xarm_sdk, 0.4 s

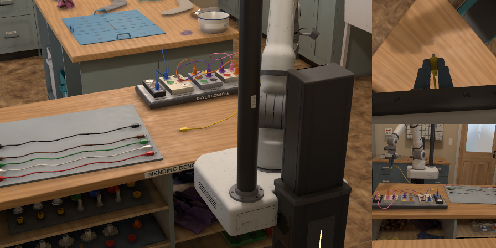R 431 -265 190, -7 -5 -100, -76 65 2, 11. Base. Camera -1238 728 937, 85 -30 -44, -35 -94 -2
arm.set_servo_cartesian([431.0, -264.5, 190.2, 178.9, -5.0, -130.2])
arm.set_gripper_position(87)
base.move(0.0, 0.0, 0.0)

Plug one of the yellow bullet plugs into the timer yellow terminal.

arm.set_servo_cartesian([526.1, -238.5, 185.3, 179.3, 4.4, -137.0])
arm.set_gripper_position(2)
